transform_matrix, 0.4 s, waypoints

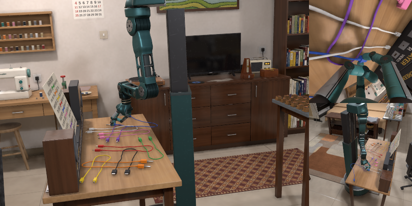R 295 -205 23, 57 -9 -82, 80 -14 58, 23, tips 0 30 106, 13 7 149, -13 7 149. Base. Camera -52 1838 628, 5 -97 -23, -100 -4 -5
matrix: 0.168 0.804 0.570 0.295 0.986 -0.141 -0.092 -0.205 0.007 0.577 -0.817 0.023; gripper: 0.023; thumb: 0.000 0.030 0.106; index: 0.013 0.007 0.149; middle: -0.013 0.007 0.149
base: 0.000 0.000 0.000

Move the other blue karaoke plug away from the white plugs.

matrix: 0.402 0.739 0.541 0.267 0.915 -0.323 -0.240 -0.238 -0.002 0.592 -0.806 0.062; gripper: 0.008; thumb: 0.000 0.030 0.107; index: -0.005 -0.002 0.138; middle: 0.005 -0.002 0.138
